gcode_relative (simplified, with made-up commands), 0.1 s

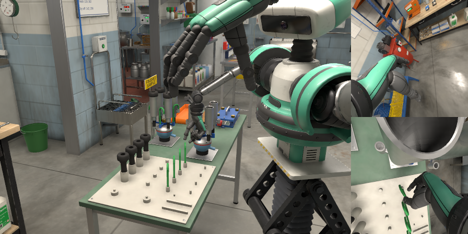R 260 -540 141, 59 21 -78, -75 -22 -63, 9, tips 16 30 124, 15 63 125, 7 44 74, -10 40 66, -21 39 60. L 382 458 669, 0 1 -100, -100 0 0, 96, tips 15 12 123, 21 -106 124, 4 -106 125, -13 -107 122, -28 -104 102. Base. Camera 486 902 780, -11 -94 -34, -99 11 -1

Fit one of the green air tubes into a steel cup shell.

T1 G91 G1 X2.5 Y1.7 Z-5.4 A-0.2 B-0.1 C-0.1 S9.3
